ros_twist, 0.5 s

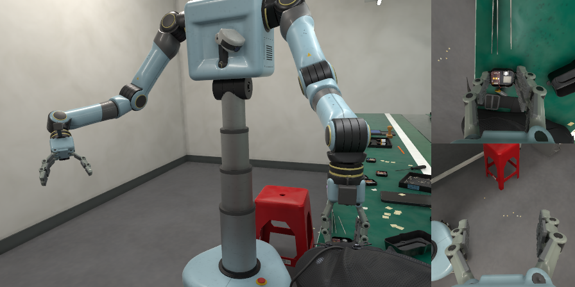R 574 -315 93, 44 60 -67, 81 -58 0, 104. L 519 452 10, -1 0 -100, -13 99 0, 45. Camera 1142 469 354, -88 -43 -20, -43 90 -5

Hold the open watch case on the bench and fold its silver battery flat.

right_twist: {linear: {x: 0.000, y: 0.000, z: 0.000}, angular: {x: 0.00, y: 0.00, z: 0.00}}
right_gripper: {position: 0.104}
left_twist: {linear: {x: 0.000, y: 0.001, z: 0.087}, angular: {x: 0.00, y: 0.00, z: 0.00}}
left_gripper: {position: 0.036}
